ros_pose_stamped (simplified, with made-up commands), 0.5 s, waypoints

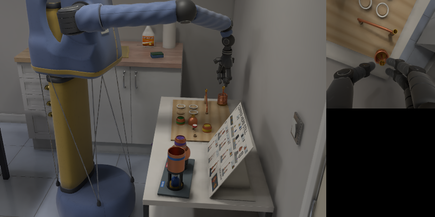R 789 292 164, 0 0 -100, -57 82 0, 27, tips 0 -26 177, 15 24 178, -15 24 178. Base. Camera 1086 -1845 994, -28 86 -43, 95 32 2
pose: {position: {x: 0.7888, y: 0.2923, z: 0.1637}, orientation: {x: 0.298, y: -0.955, z: -0.002, w: 0.001}}
gripper: {position: 0.0272}
thumb: {thumb_x: 0.0000, thumb_y: -0.0256, thumb_z: 0.1766}
index: {index_x: 0.0152, index_y: 0.0240, index_z: 0.1779}
middle: {middle_x: -0.0152, middle_y: 0.0242, middle_z: 0.1783}
base: {forward: 0.0000, left: 0.0000, turn_left: 0.000}

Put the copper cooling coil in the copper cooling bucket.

pose: {position: {x: 0.7873, y: 0.2955, z: 0.1602}, orientation: {x: 0.298, y: -0.955, z: -0.002, w: 0.001}}
gripper: {position: 0.0274}
thumb: {thumb_x: 0.0000, thumb_y: -0.0252, thumb_z: 0.1767}
index: {index_x: 0.0152, index_y: 0.0239, index_z: 0.1784}
middle: {middle_x: -0.0152, middle_y: 0.0242, middle_z: 0.1784}
